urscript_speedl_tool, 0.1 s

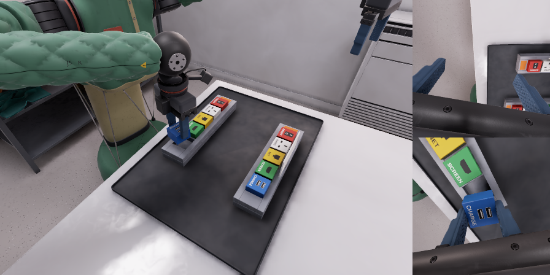R -77 438 486, 0 100 0, 65 0 -76, 44. L 414 270 632, 0 100 0, -72 0 -69, 110. Camera 538, 0 70 72, 100 1 0

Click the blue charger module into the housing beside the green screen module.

speedl(in_tool([0.042, 0.001, 0.016, 0.01, -0.03, -0.69]), a=5) # right
rq_move(177) # right
speedl(in_tool([0.000, 0.000, 0.000, 0.00, 0.00, 0.00]), a=5) # left
rq_move(0) # left
